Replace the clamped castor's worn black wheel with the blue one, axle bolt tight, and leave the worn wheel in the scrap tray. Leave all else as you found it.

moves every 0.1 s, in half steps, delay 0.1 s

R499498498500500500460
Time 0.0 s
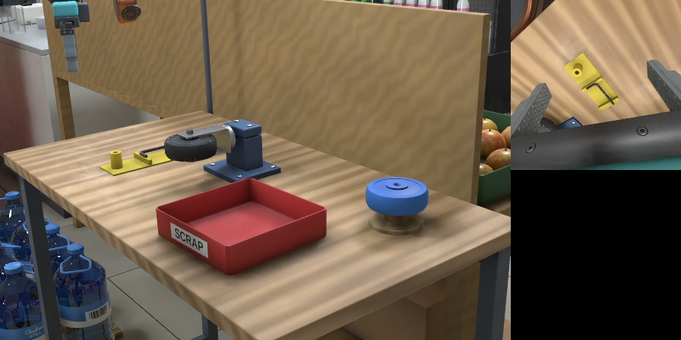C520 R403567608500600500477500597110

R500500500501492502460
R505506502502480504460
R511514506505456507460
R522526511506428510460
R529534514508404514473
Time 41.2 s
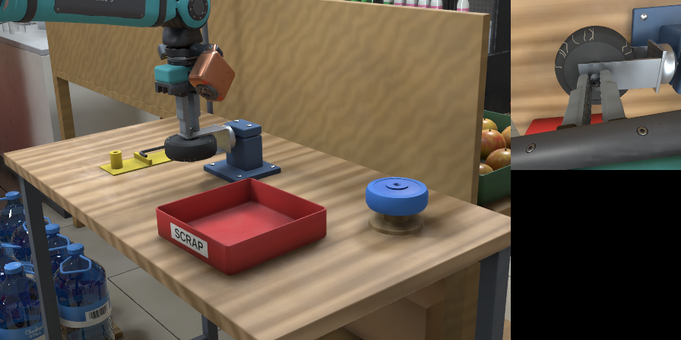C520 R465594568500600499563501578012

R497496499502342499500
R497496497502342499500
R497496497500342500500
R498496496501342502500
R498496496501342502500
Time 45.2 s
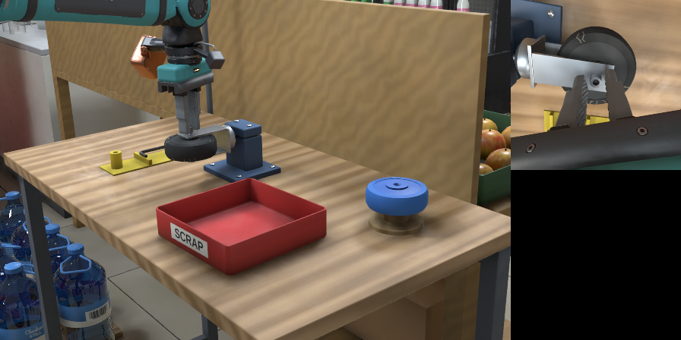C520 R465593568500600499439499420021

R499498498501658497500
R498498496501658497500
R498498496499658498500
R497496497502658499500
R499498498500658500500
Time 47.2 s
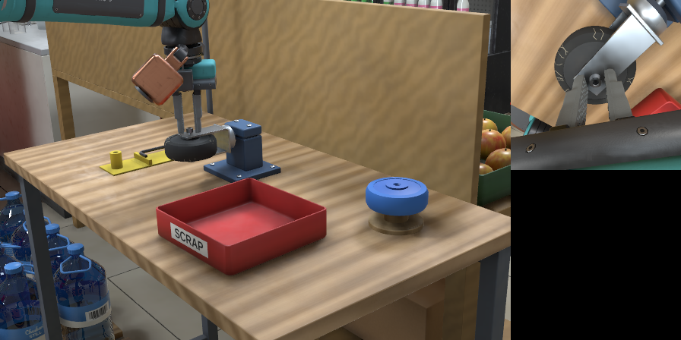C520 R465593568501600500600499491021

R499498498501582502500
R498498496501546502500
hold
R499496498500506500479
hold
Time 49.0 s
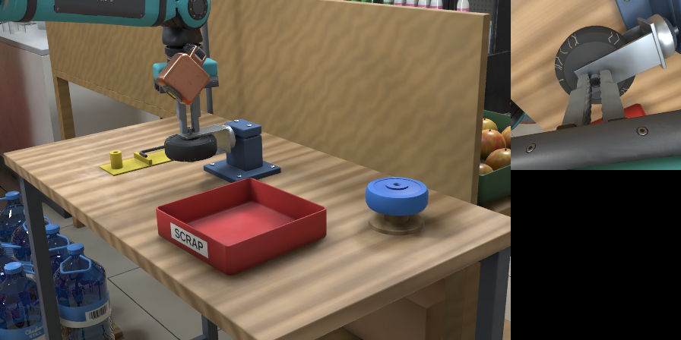C520 R465593568500600499589500546012

R497496499502342499500
R497496499502342499500
R497496499502342499500
R497494497500342500500
R497494497501342502500
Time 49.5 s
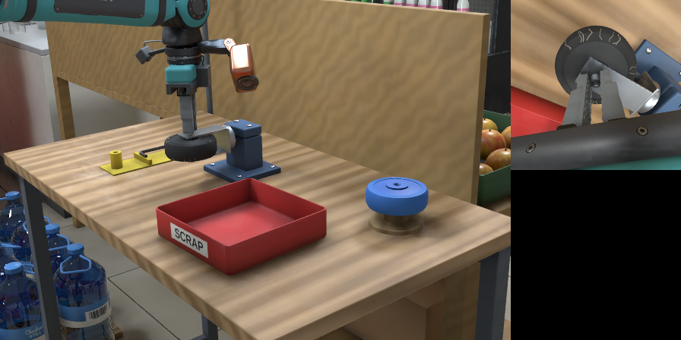C520 R465593568500600500505500600012

R497494497501342502500
R498494496501342502500
R498494496501342502500
R498494496501342502500
R498494496501344502500
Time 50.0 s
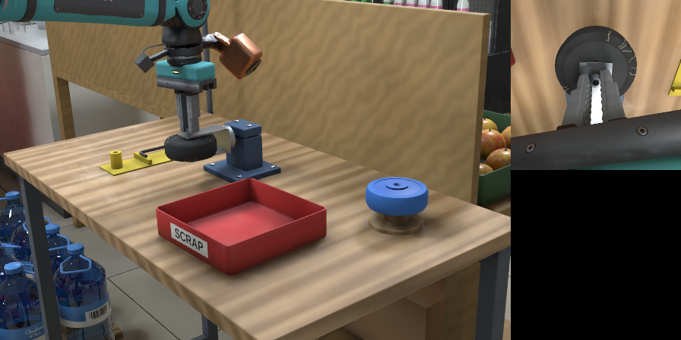C520 R465593569500600500417500555012

R498494496501344502500
R498494496500342500500
R498494496500342500500
R498494496500342500500
R498494496499342503500
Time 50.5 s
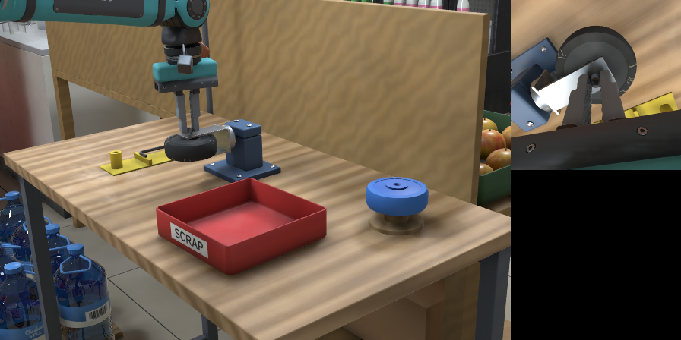C520 R465593569500600500410500456012

R498494496498342501500
R498494496498342501500
R498494496500342500500
R498494496498346501500
R499494498498360501500
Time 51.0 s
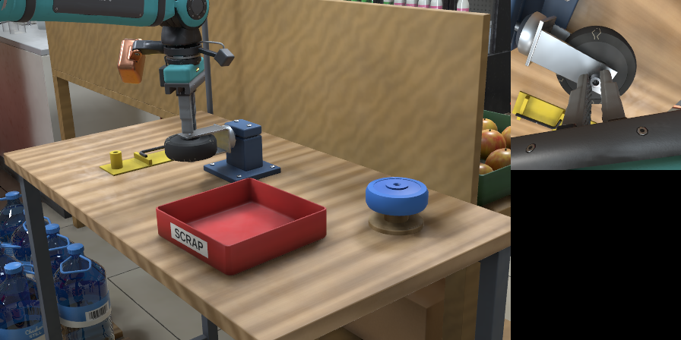C520 R465593568500600500492500400012

R499494498498380501500
R499494498500418500500
R499494498500454500500
hold
hold
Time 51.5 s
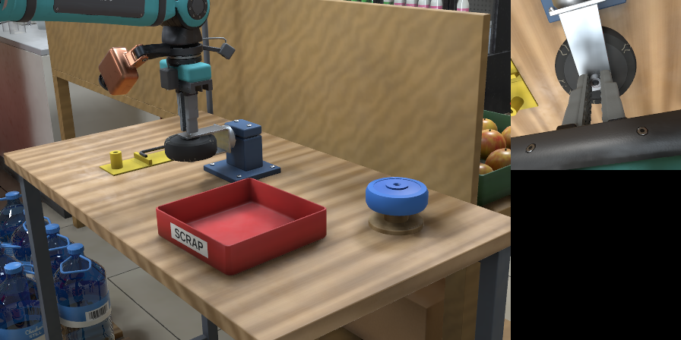C520 R465593568500600500561500421012

hold
hold
R499494498500500500510
R499494498500500500509
hold
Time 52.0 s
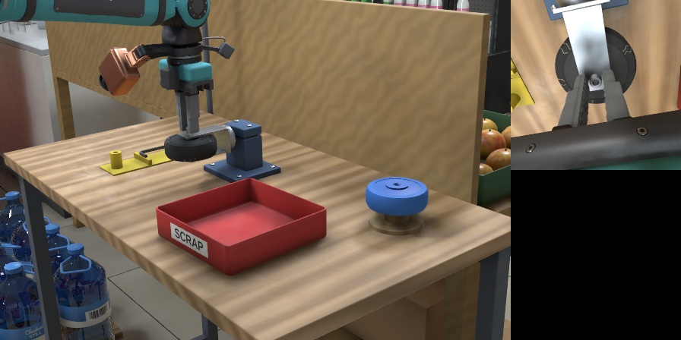C520 R465593568500600500563500422022

hold
R498498496500504500500
R498498496500524500500
R499498498500554500500
R499498498500592500500
R499498498500622500500
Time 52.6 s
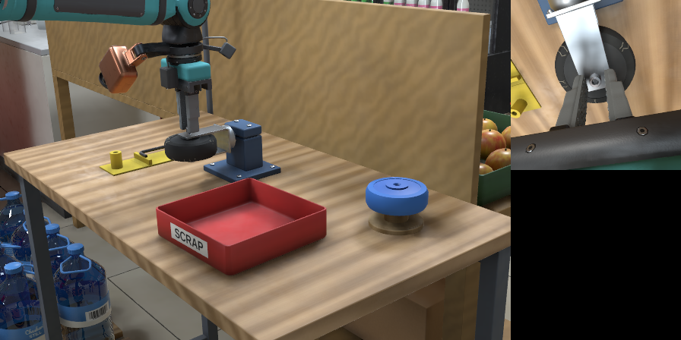C520 R465593568500600500551500414021

R499498498499642498500
R497498499499652498500
R497498499501656497500
R497498497502658499500
R498496496502658499500
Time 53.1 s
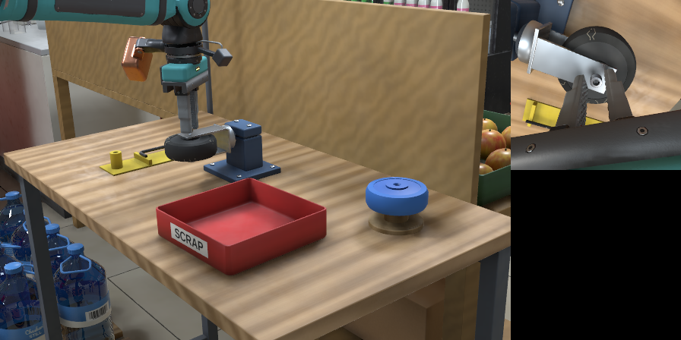C520 R465593568500600499461499408021

R498496496502658499500
R499498498502658499500
R499498498502658499500
R499498498500658500500
R499498498499658498500
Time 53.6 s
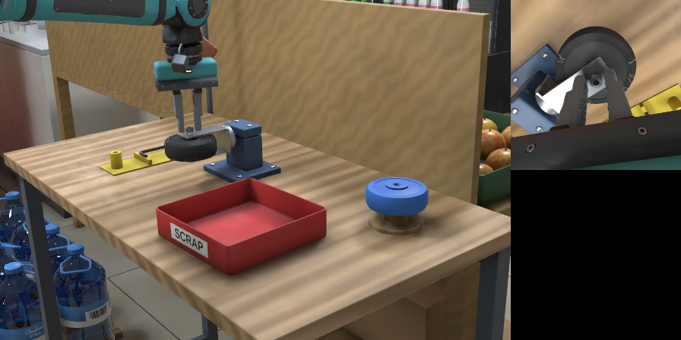C520 R465593568500600500401500487021

R499498498499658498500
R497498499499656498500
R497498497499656498500
R497498499500658500500
R499498498500658500500
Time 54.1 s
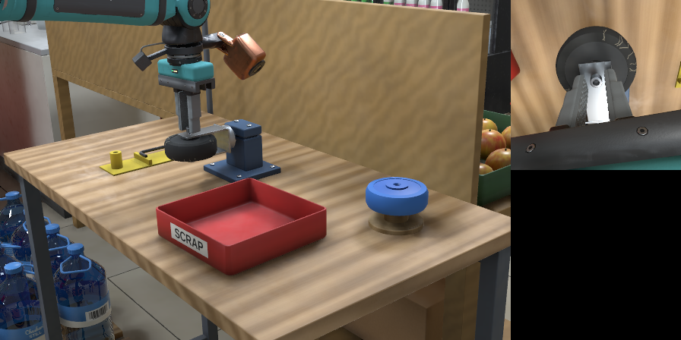C520 R465593568500600500438500579021

R499498498500658500500
R499498498499658498500
R499498498499654498500
R497498499499636498500
R497498499500612500500
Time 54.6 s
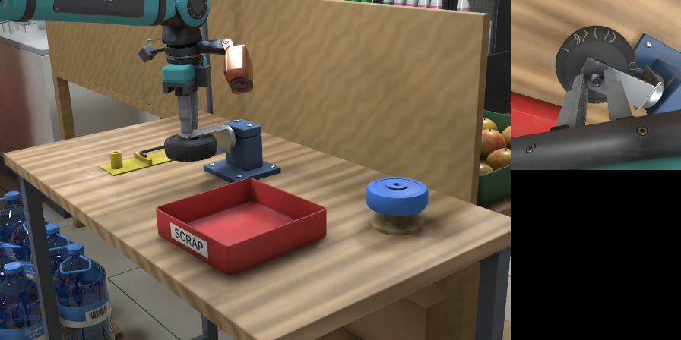C520 R465593568500600500536500593021

R497498499500574500500
hold
hold
R498498496500506500479
hold
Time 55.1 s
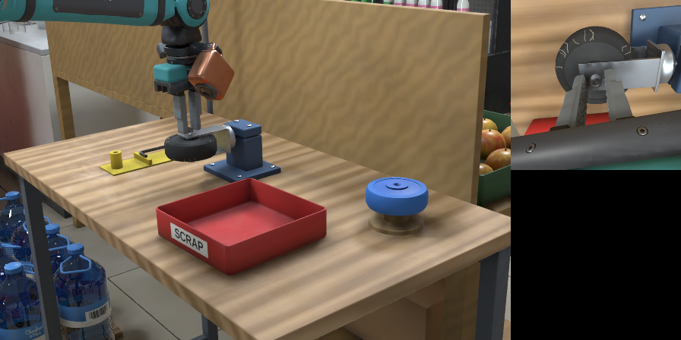C520 R465593568500600500571500571020

hold
hold
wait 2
R498498496500474500500
R498496496500444500500
R498496496500406500500
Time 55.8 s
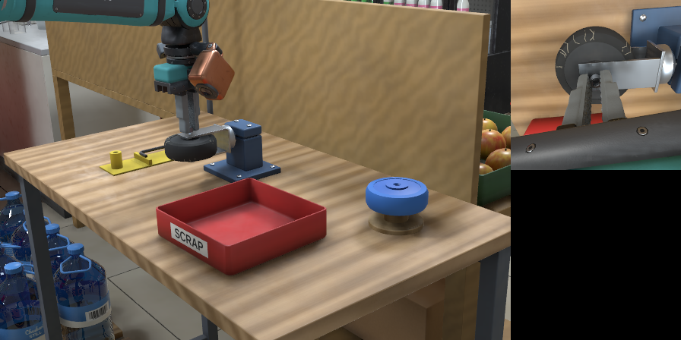C520 R465593568500600500568500574012

R498496496500376500500
R498496496500356500500
R499496498500346500500
R499496498500342500500
R499496498500342500500
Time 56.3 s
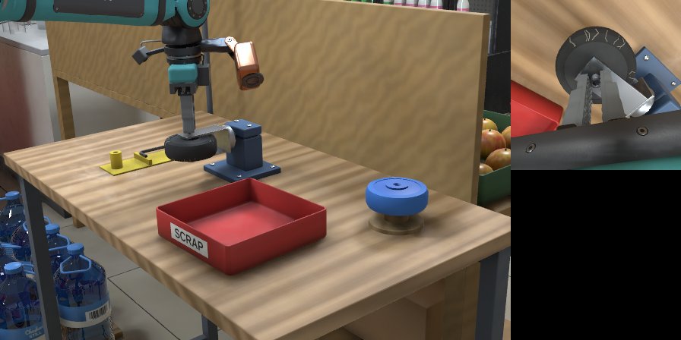C520 R465593568500600500491500600012

R499496498500342500500
R499496498500342500500
R499494498500342500500
R499494498500342500500
R499494498501342502500
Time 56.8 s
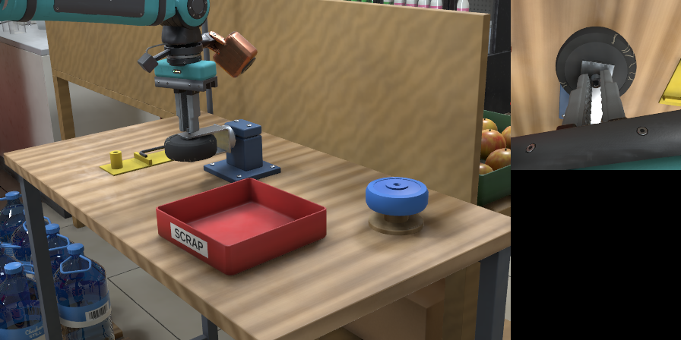C520 R465593568500600499410500543012

R499494498501342502500
R499494498501342502500
R499494498501344502500
R499494498501344502500
R498494496501342502500
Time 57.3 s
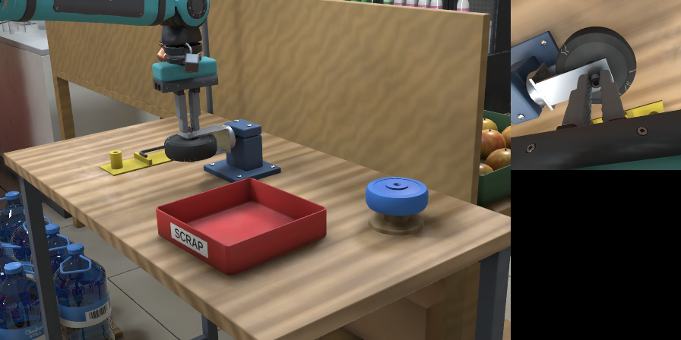C520 R465593568500600500417500444012

R498494496501342502500
R498492496500342500500
R498492496500342500500
R498492496498346501500
R498492496498364501500
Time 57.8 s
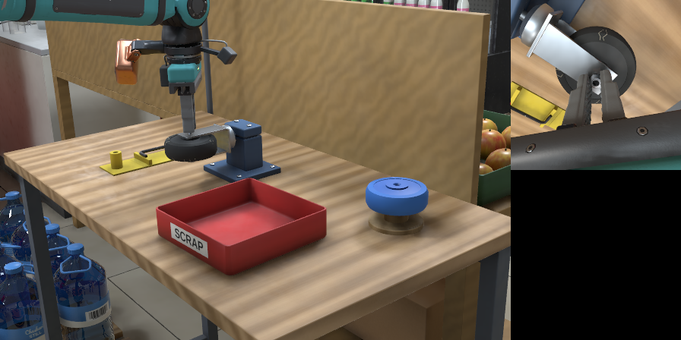C520 R465593568500600500506500400012

R499498498498388501500
R497498499500426500500
R497498499500458500500
hold
hold
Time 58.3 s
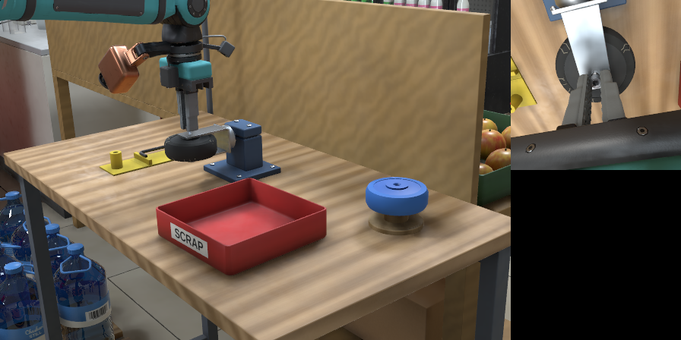C520 R465592568500600500562500421012

hold
hold
R499488498500502500500
R499474498500504500500
R499450498500508500500
R497430499500510500500
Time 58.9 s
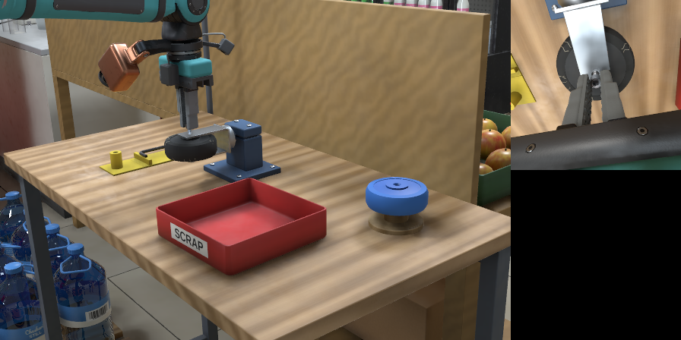C520 R465590568500600500562500422012

R492416501500516500500
R482414509500522500500
R456432525500534500500
R428452545502546499500
R404474561502556499500
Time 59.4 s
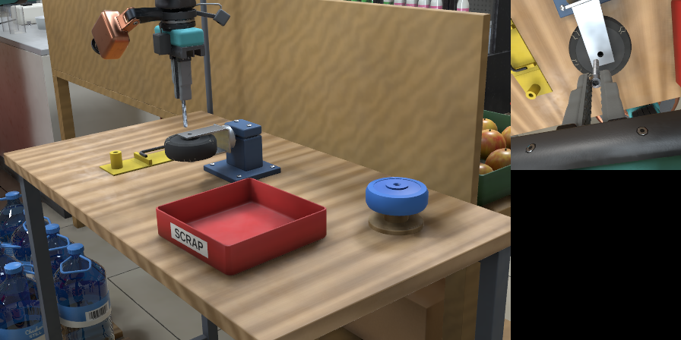C520 R462577570500600499551500414012

R386488570502564499500
R381498575500568500500
R381508573501570502500
R386524570501570502500
R393544566503570501500
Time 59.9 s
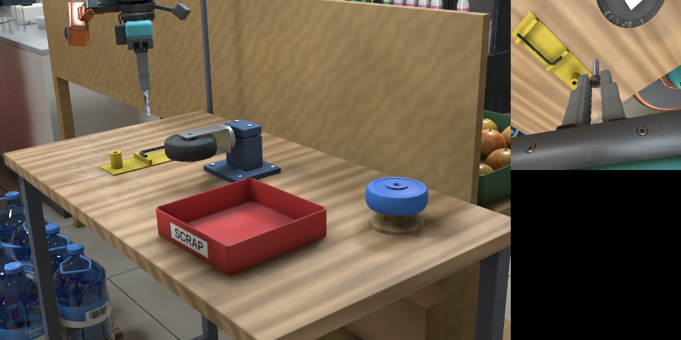C520 R441575584500600499511499401012

R403566559503568501500
R415582552503566501500
R434586540503556501500
R453580528503544501500
R471562514502528499500
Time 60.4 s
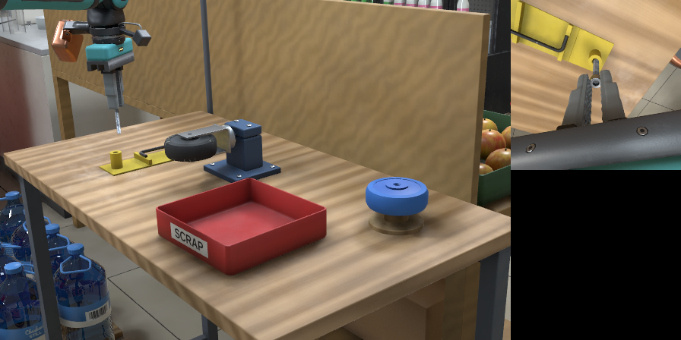C520 R425588595500600500468500405012

R485540506500518500500
R492522501500508500500
hold
hold
hold
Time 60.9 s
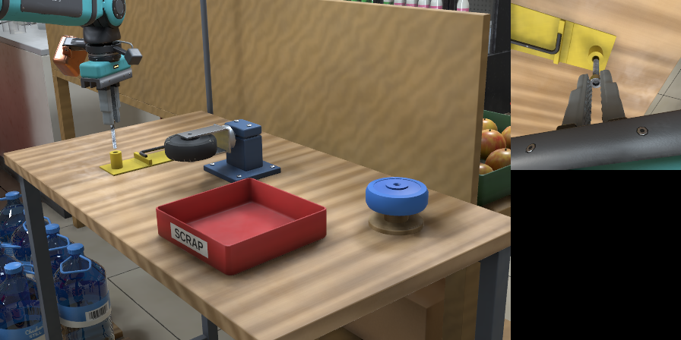C520 R422596597500600500459500409012

R498498496
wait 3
R499500498
R499506498
R499516498
R497524499
R497536499
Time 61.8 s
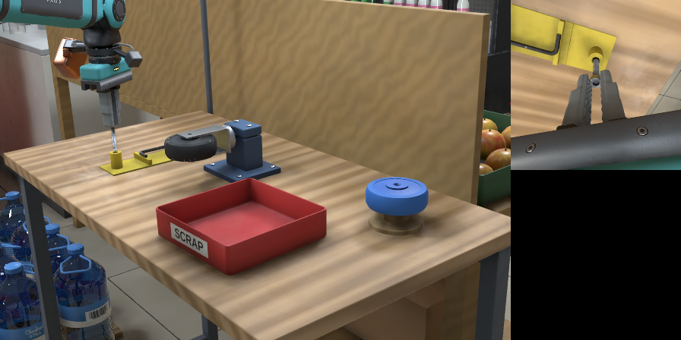C520 R422597596500600500459500409012

R497544499
R499542498
R499534498
R499522498
hold
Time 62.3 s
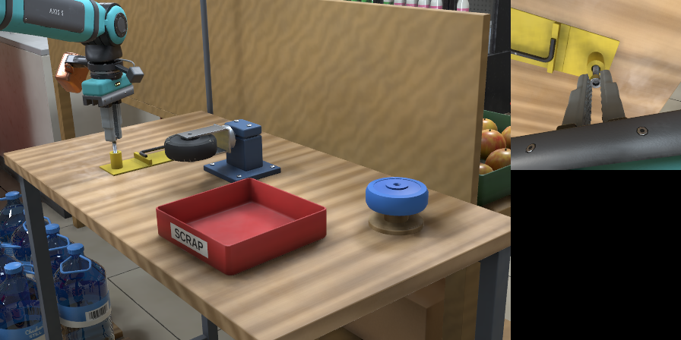C520 R422605597500600500459500409012

hold
hold
hold
R499496498500500500512
hold
hold
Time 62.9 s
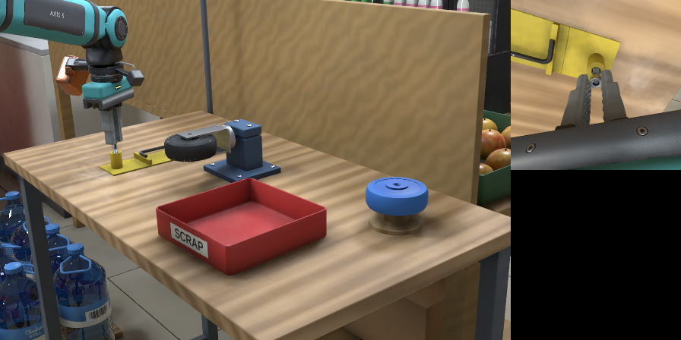C520 R422606597500600500459500409023

hold
R498496496502502499500
R498482496504508500500
R500466496509518501500
R511458489514536503500
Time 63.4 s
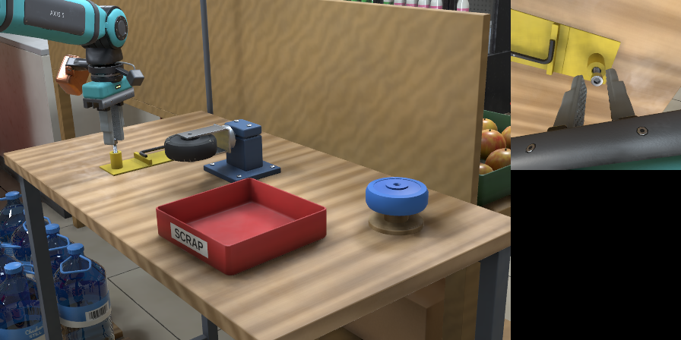C520 R422605597500600500458500409024

R521458478520552502540
R532464467525564503540
R539472458529570501540
R544478454531574502540
R548482452531576502538
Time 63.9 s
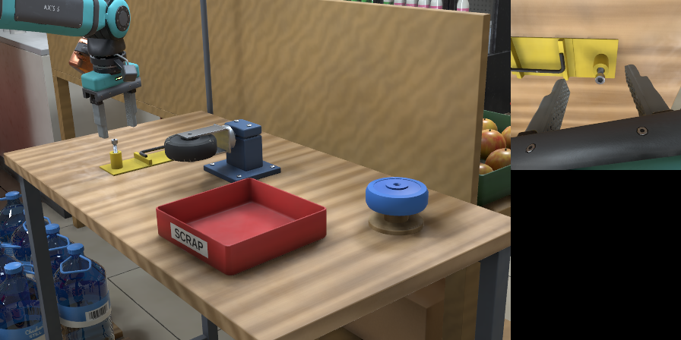C520 R426599593500599513432509427072

R549482452531576502500
R549482452531576502500
R549482450531574502500
R550480449530574500500
R550482449529574501500
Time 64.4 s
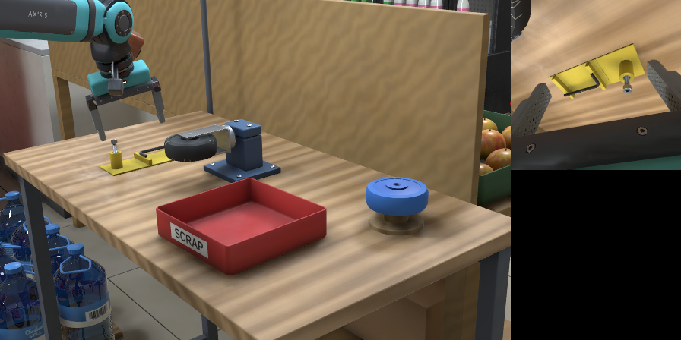C520 R436596584509595530406518472110

R550482449529576501500
R550482449529576503500
R552482446531576502500
R552482446531574502500
R552482446530574500500
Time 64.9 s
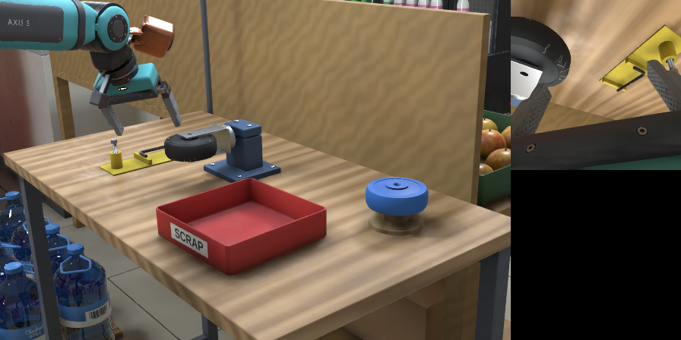C520 R446593575525588540404516524110

R552482446529576501500
R550484449529574501500
R547496461527568502500
R538508478522558502500
R527512491515540500500
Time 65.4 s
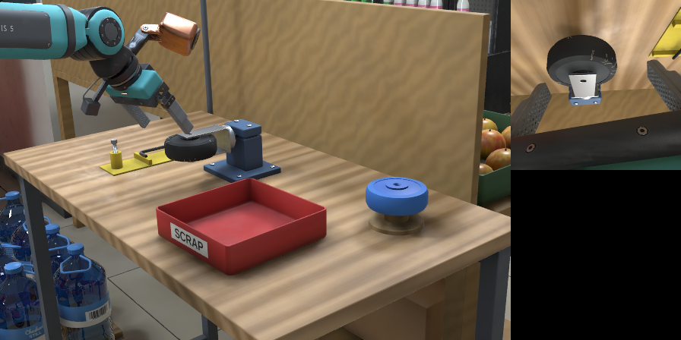C520 R456590565543581540427505569110

R514508498508524499500
hold
R500500500
hold
hold
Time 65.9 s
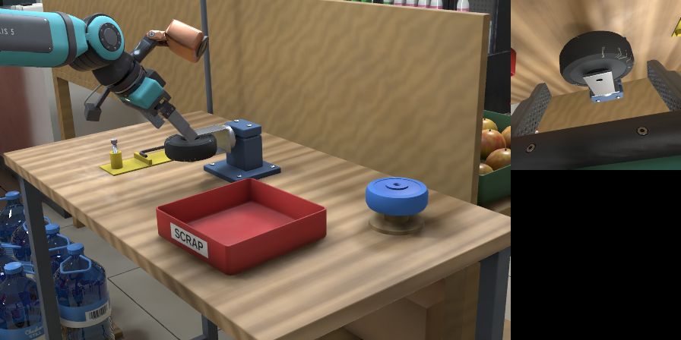C520 R459592564550578537441500581110

hold
hold
hold
hold
hold
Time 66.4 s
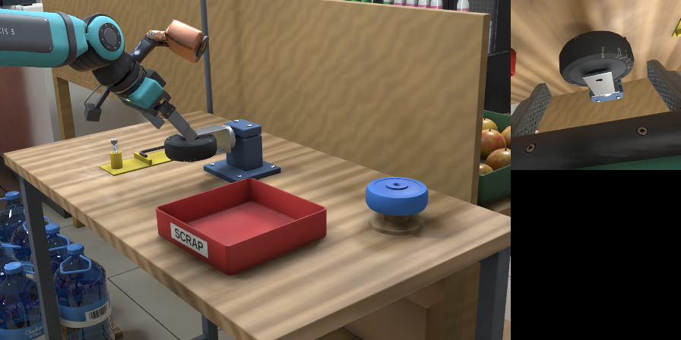C520 R459592564550578537441500581110

R503508503
R510518509
R522534517
R529544523
R531548522
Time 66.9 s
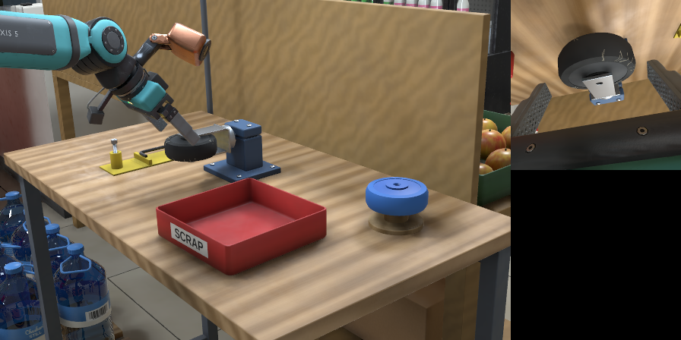C520 R461594565550578537441500581110

R528546521
R521534515
R515522511
R507512506
R503506503
